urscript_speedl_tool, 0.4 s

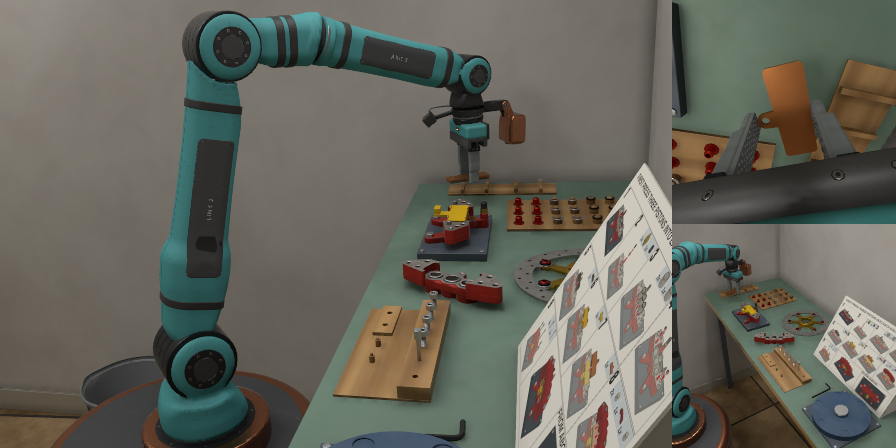R 263 434 1540, 0 100 1, -19 -1 98, 51. Camera 505, -3 32 95, 100 9 0

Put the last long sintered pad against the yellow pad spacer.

speedl(in_tool([0.122, -0.205, -0.029, 0.01, -0.01, -1.16]), a=5)
rq_move(159)
